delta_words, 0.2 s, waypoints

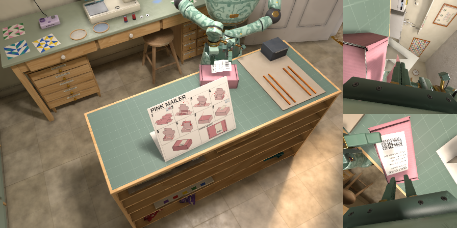R 185 1057 1129, 2 100 0, -2 0 -100, 22. L 294 1089 1158, -11 5 -99, 0 -100 -5, 0. Base. Camera 1220, -3 81 59, 100 4 0

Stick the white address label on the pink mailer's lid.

R right 8 down 30 away 1 tipaway 0 open 4 L left 4 down 21 near 2 tipaway 0 open 1 B500500500
